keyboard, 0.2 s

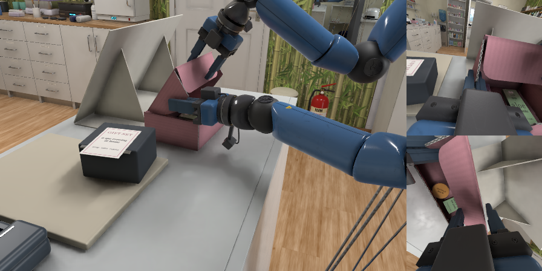R 0 211 838, -48 84 26, -74 -54 39, 53. L -59 273 723, -88 9 47, 47 1 88, 6. Base. Camera 381, 1 44 90, 100 -3 0

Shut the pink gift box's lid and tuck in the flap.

R> a2 f1 w1 x9 L> x6
